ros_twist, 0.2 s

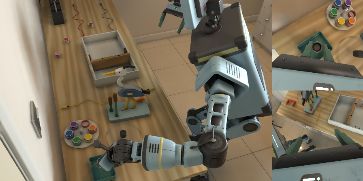R 329 -154 297, 26 58 -77, 90 -43 -2, 110. L 520 581 75, 56 -19 -81, -32 -95 0, 35. Base. Camera 255 1137 1079, 14 -70 -70, -98 -19 0

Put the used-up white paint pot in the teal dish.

right_twist: {linear: {x: 0.000, y: 0.000, z: 0.000}, angular: {x: 0.00, y: 0.00, z: 0.00}}
right_gripper: {position: 0.110}
left_twist: {linear: {x: -0.004, y: 0.012, z: -0.119}, angular: {x: 0.00, y: 0.00, z: 0.00}}
left_gripper: {position: 0.032}
cmd_vel: {linear: {x: 0.000, y: 0.000}, angular: {z: 0.00}}
